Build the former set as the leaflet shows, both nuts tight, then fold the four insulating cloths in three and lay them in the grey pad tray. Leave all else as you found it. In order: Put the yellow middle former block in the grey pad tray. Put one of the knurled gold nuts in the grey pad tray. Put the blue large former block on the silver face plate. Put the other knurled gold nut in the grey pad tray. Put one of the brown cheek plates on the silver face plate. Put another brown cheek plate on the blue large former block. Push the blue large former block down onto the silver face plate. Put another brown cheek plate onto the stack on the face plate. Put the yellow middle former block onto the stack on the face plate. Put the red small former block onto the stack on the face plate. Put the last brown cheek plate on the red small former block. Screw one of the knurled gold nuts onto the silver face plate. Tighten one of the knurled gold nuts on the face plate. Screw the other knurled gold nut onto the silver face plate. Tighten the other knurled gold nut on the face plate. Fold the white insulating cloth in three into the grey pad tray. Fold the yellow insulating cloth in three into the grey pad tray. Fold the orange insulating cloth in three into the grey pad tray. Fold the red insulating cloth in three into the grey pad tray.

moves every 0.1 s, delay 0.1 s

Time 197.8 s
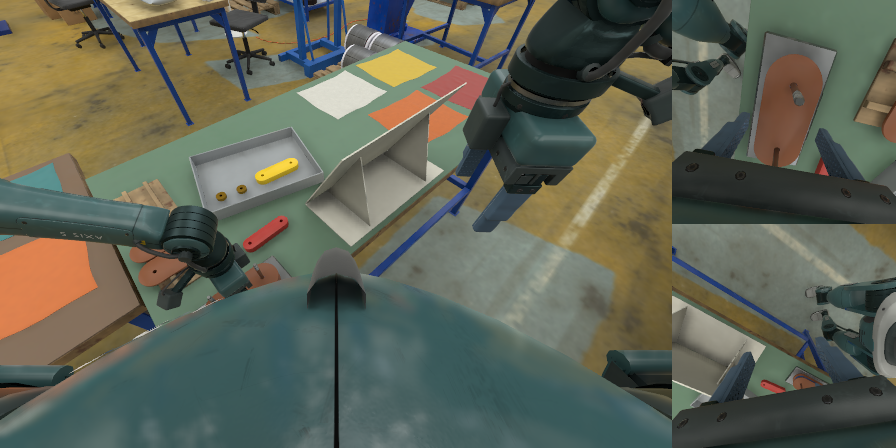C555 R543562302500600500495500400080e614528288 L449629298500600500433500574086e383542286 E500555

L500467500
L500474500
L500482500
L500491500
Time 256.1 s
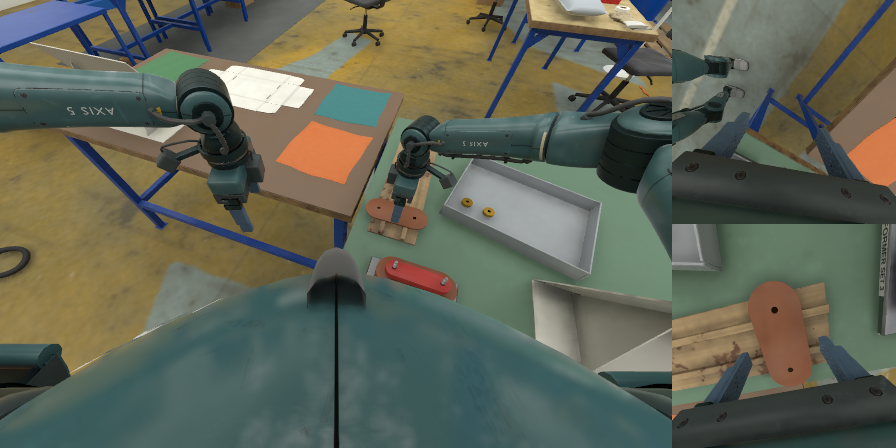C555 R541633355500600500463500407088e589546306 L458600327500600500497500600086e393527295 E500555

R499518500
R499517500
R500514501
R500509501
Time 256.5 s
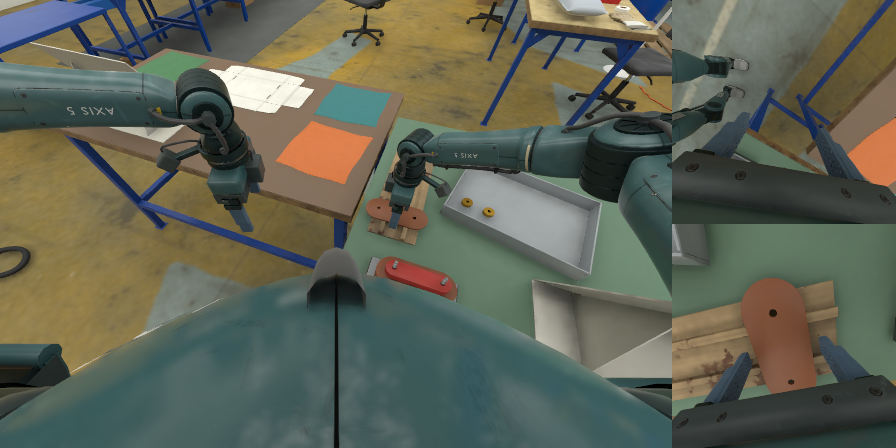C555 R541640355500600500464500407088e586551306 L458600327500600500497500600086e393527295 E500555

hold
hold
hold
R500500500500500501460
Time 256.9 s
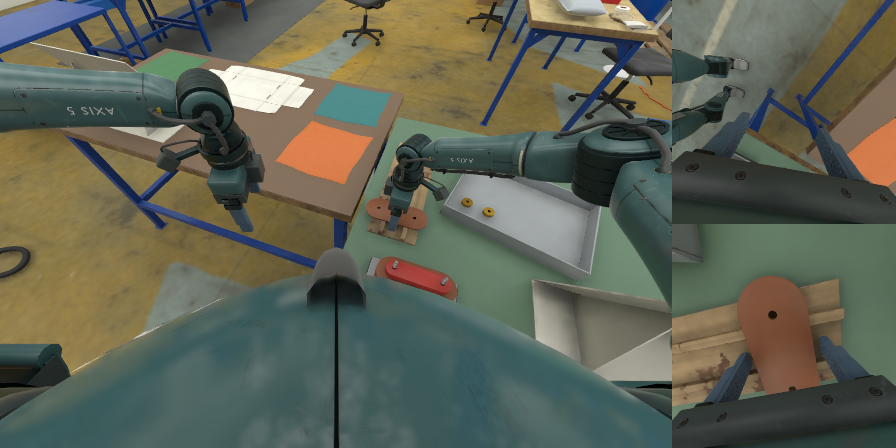C555 R541643356500600500464500407088e585552306 L458600327500600500497500600086e393527295 E500555

R500500500500500501460
R500500500500500500460
R500500500500500500460
R500500500500500500490
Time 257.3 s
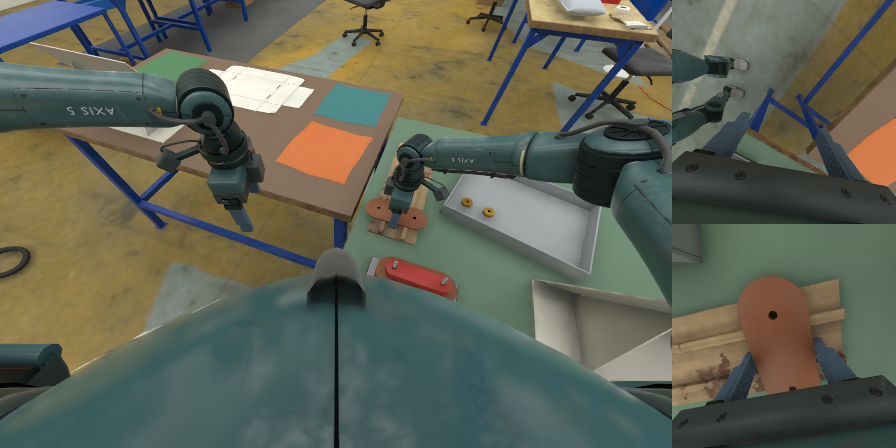C555 R541643356500600500464500407071e586552306 L458600327500600500497500600086e393527295 E500555

R500500500500500500490
R500500500500500500490
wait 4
R500491500
R500480500
R500470500500500499500
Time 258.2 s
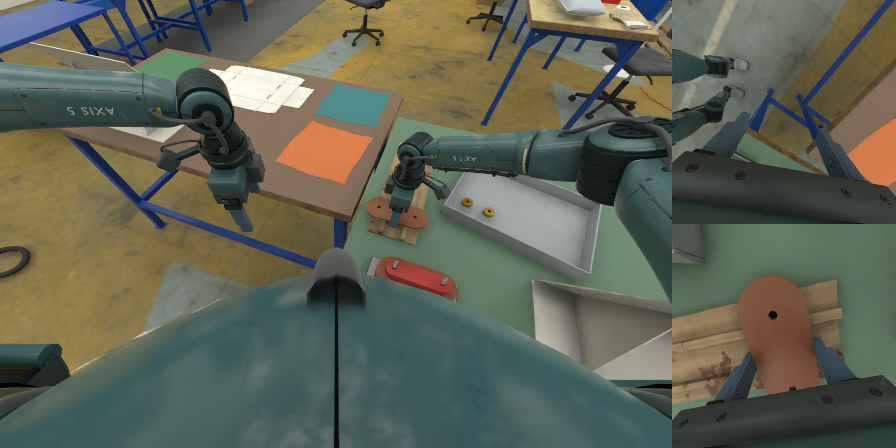C555 R541640356499600500464500407071e586551306 L458600327500600500497500600086e393527295 E500555

R500465497
R501466491
R503471483
R505476475e520481491
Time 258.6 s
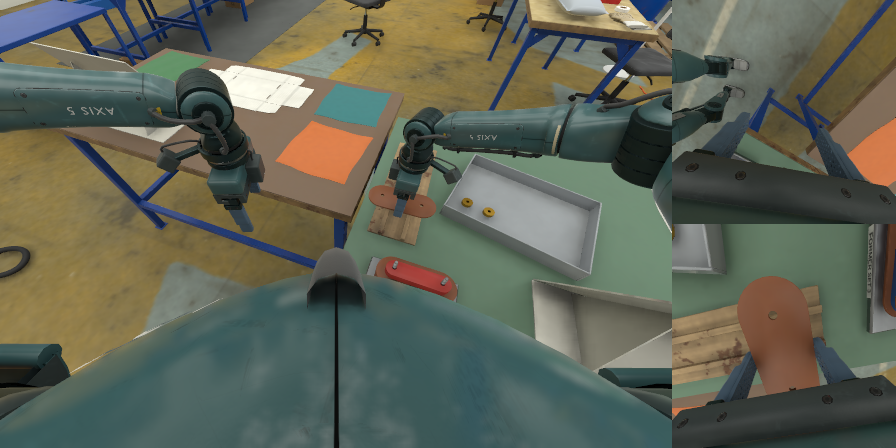C555 R541626353500600500464501407071e591543305 L458600327500600500497500600086e393527295 E500555

R506480469
R507481466
R507482465
R506486465
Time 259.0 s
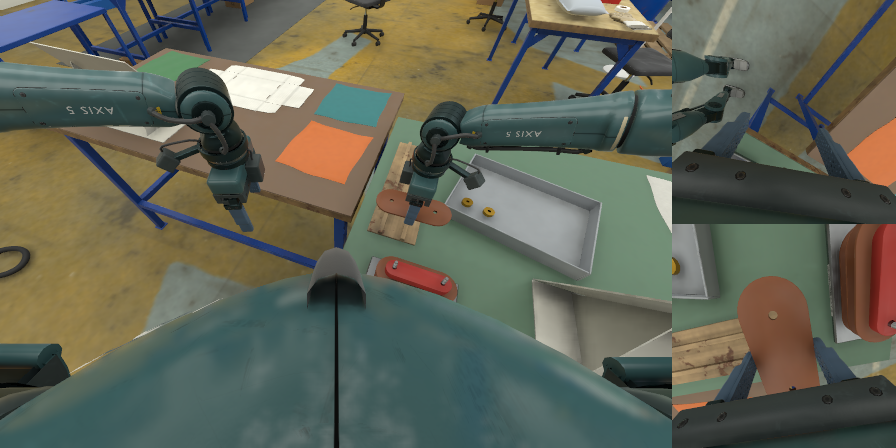C555 R544616339501600501464501407071e601536300 L458600327500600500497500600086e393527295 E500555

R505491465
R505497463
R504502464e513498488
R502504471
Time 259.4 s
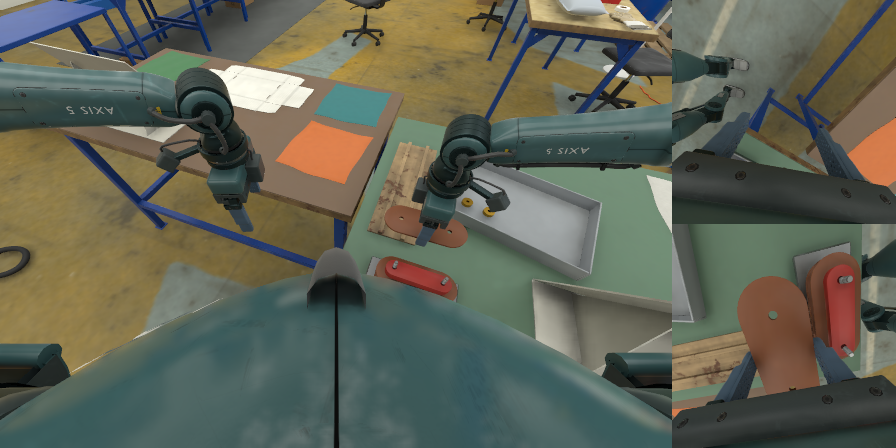C555 R546613325501600500464501407071e610533293 L458600327500600500497500600086e393527295 E500555

R501503481
R501502490
hold
hold
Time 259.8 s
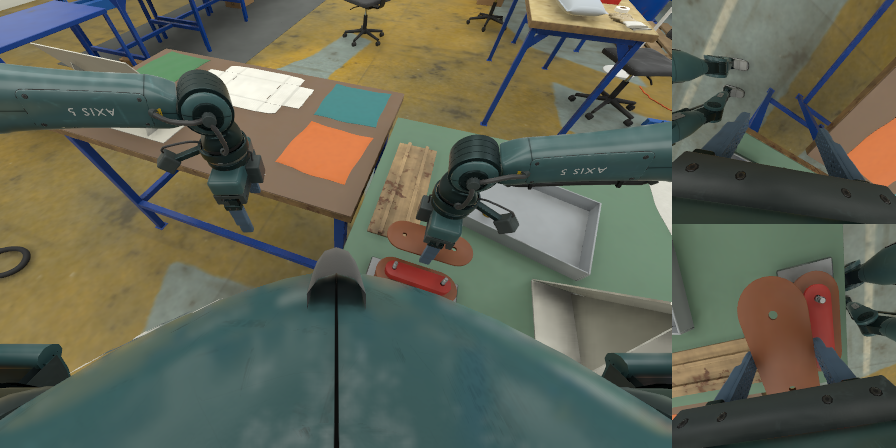C555 R547615316501600500464500407071e613534290 L458600327500600500497500600086e393527295 E500555

hold
R498501497
R497501492500500501500
R495502488
R494502485
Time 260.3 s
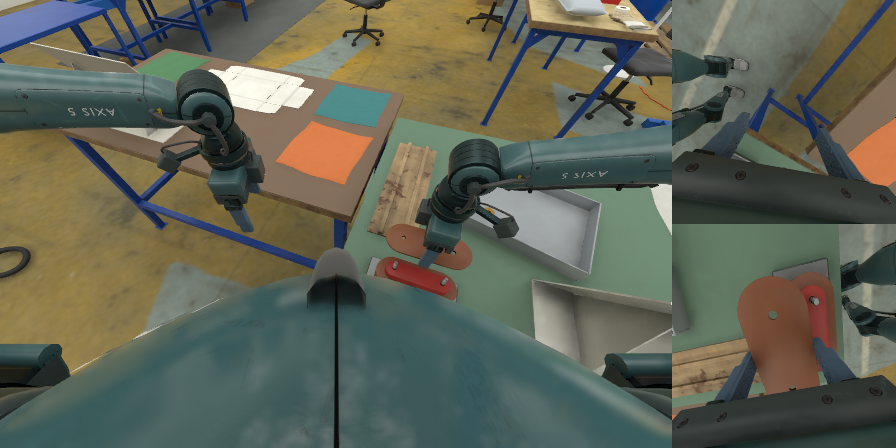C555 R546616314500600500464500407071e613534290 L458600327500600500497500600086e393527295 E500555

R493502484
R494502485499501500500
R494503484
R494503485500500501500
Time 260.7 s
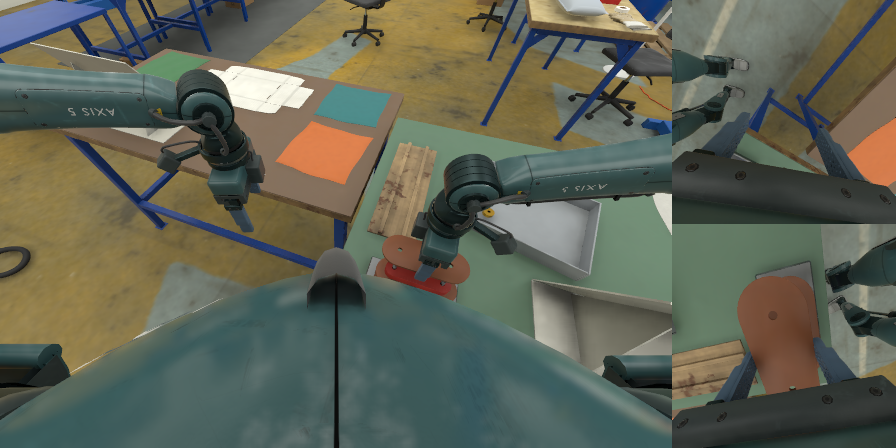C555 R544617307500600499463499407071e612535290 L458600327500600500497500600086e393527295 E500555

R496503490
R498504495
R499503498
hold
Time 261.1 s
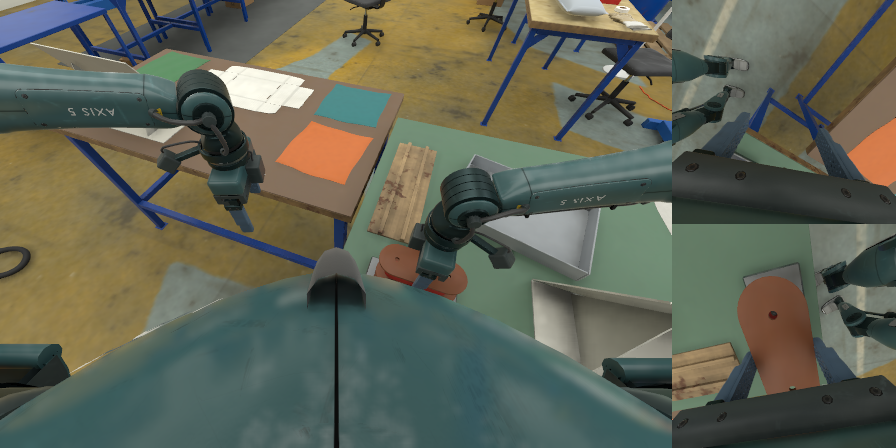C555 R542618303499600500463499407071e612537290 L458600327500600500497500600086e393527296 E500555

hold
R500501500500500500506
R500502500
R500504499e497500502
R500506499e496499503
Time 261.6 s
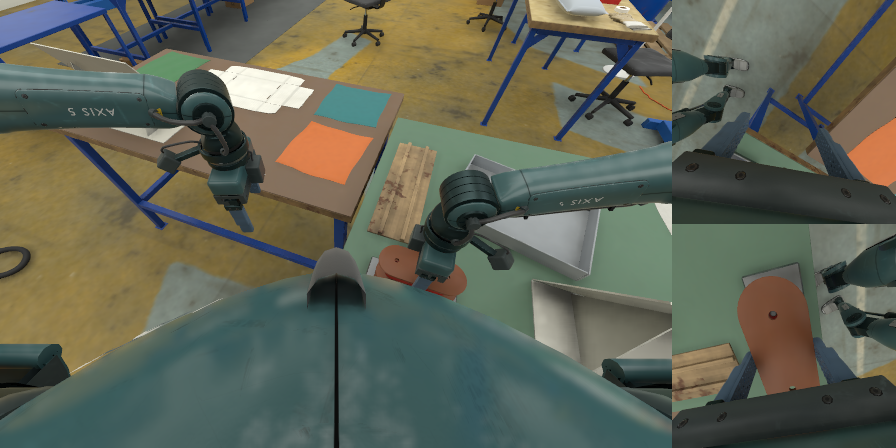C555 R542619303499600500464499407071e612537291 L458600327500600500497500600086e393527295 E500555

R500504500e498502501
Re500500500
hold
hold
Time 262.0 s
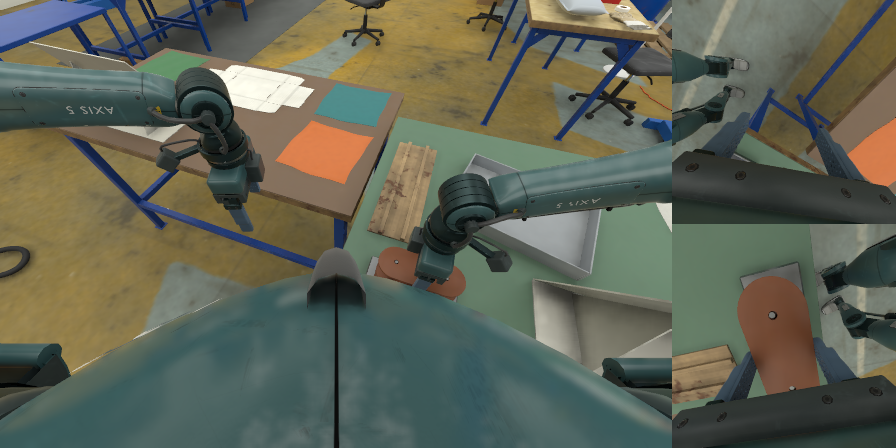C555 R542620302499600499463499407071e611537291 L458600327500600500497500600086e393527295 E500555

R500502501
R500503501
R500504500
R500505500
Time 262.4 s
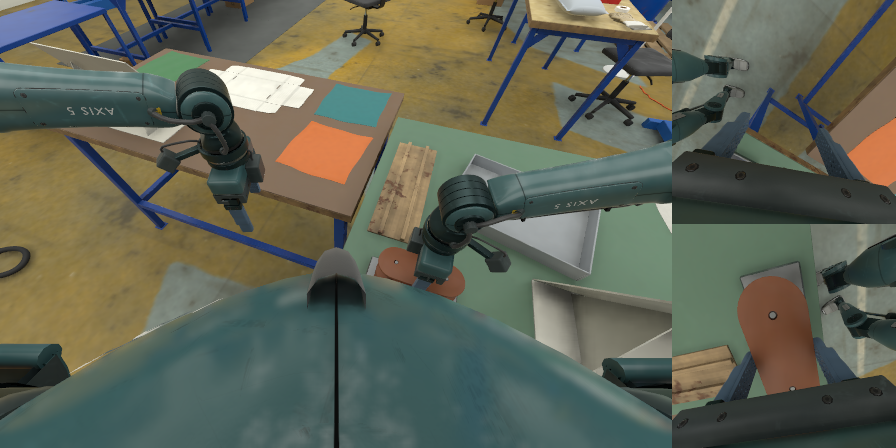C555 R542621303499600500463499407071e611537291 L458600327500600500497500600086e393527295 E500555

R500505500
R500505499
R500505499
R500504500
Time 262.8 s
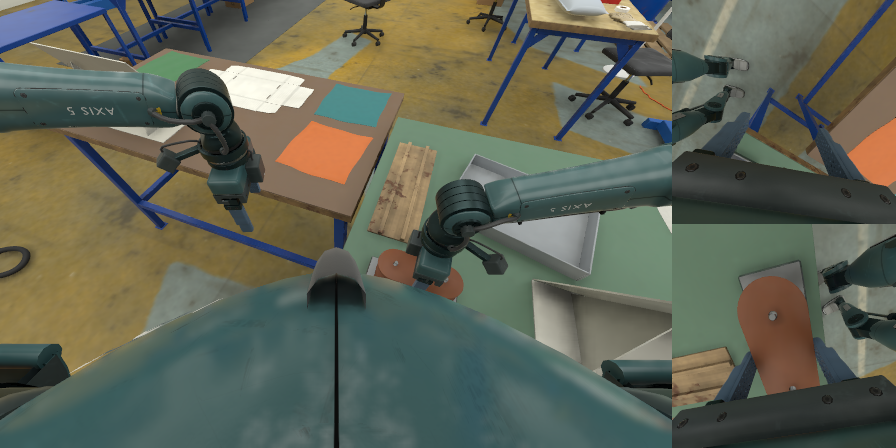C555 R542623303499600500463499407071e611538292 L458600327500600500497500600086e393527295 E500555

hold
R500501500
hold
hold
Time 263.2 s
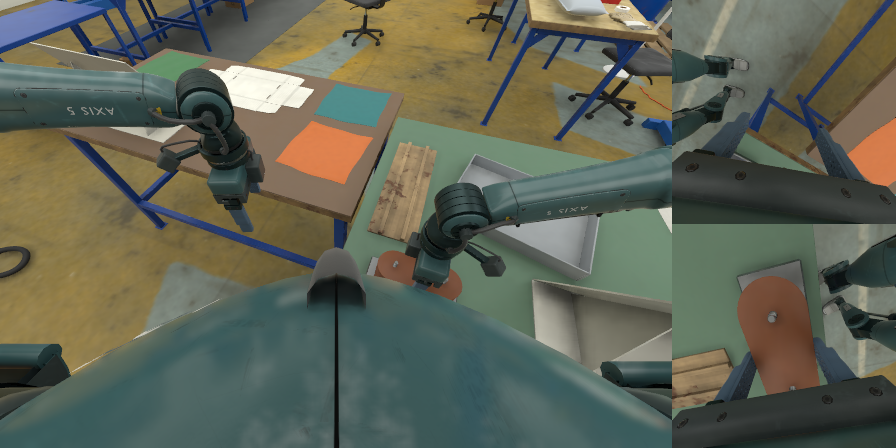C555 R542625303499600500463499407071e611539292 L458600327500600500497500600086e393527295 E500555

R500501500
hold
R500501500
R500501500
